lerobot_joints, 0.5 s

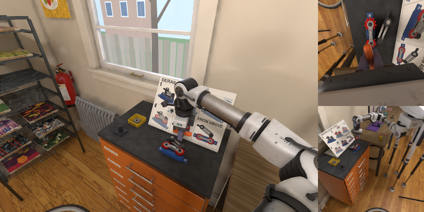R joints 74 100 -81 105 -79 95 -28, 695 -168 148, 1 0 -100, 87 -49 1, 15. Torso joints 688. Base. Head -8 33. Camera 258 -12 595, 83 -12 -55, -14 -99 0
{"j1.pos": 73.6, "j2.pos": 99.7, "j3.pos": -81.5, "j4.pos": 104.8, "j5.pos": -78.9, "j6.pos": 95.3, "j7.pos": -28.1, "grip.pos": 14, "t1.pos": 688.3, "forward.pos": 0.0, "left.pos": 0.0, "turn_left.pos": 0.0, "pan.pos": -7.9, "tilt.pos": 33.1}

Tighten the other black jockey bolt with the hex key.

{"j1.pos": 73.5, "j2.pos": 96.5, "j3.pos": -78.9, "j4.pos": 105.1, "j5.pos": -80.9, "j6.pos": 98.7, "j7.pos": -94.6, "grip.pos": 0, "t1.pos": 687.8, "forward.pos": -0.1, "left.pos": 0.0, "turn_left.pos": 0.0, "pan.pos": -7.9, "tilt.pos": 33.1}
